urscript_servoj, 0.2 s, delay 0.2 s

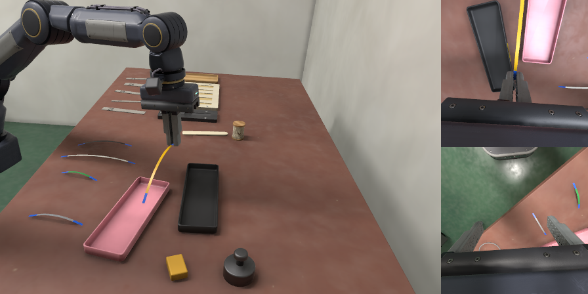R joints -38 32 -3 76 -15 84 39, 445 0 201, 0 0 -100, 0 100 0, 110. L joints 0 55 -17 28 -6 89 102, 666 324 137, 9 2 -100, -92 -38 -9, 4. Torso joints 401. Camera 1149 -183 505, -51 72 -48, 80 60 6
servoj([-0.6687, 0.5624, -0.0516, 1.3311, -0.2569, 1.4609, 0.6772]) # right
rq_move(0) # right
servoj([-0.0044, 0.9573, -0.2905, 0.4947, -0.1094, 1.5546, 1.7887]) # left
rq_move(245) # left
set_torso([0.401])

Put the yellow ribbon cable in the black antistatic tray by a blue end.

servoj([0.0991, 1.0017, -0.3080, 0.3604, -0.0783, 1.5129, 1.9028]) # left
rq_move(244) # left
